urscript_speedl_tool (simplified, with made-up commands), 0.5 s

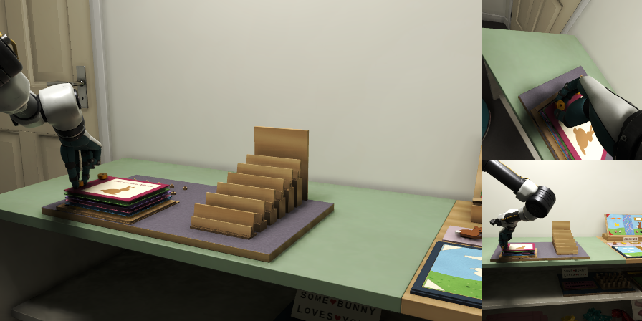R -385 321 1195, -1 100 0, 3 0 100, 15, tips 15 33 123, 24 63 125, 5 63 124, -10 42 57, -21 41 51. Base. Camera 400, 0 23 97, 100 1 0

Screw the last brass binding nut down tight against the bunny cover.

speedl(in_tool([0.004, 0.003, 0.000, 0.00, 0.01, 1.87]), a=5)
rq_move(255)
set_thumb([-0.001, 0.006, -0.002])
set_index([-0.001, -0.002, 0.000])
set_middle([0.000, 0.000, 0.000])
set_ring([0.000, 0.002, -0.002])
set_little([0.000, 0.000, 0.000])
set_base([0.000, 0.000, 0.000])
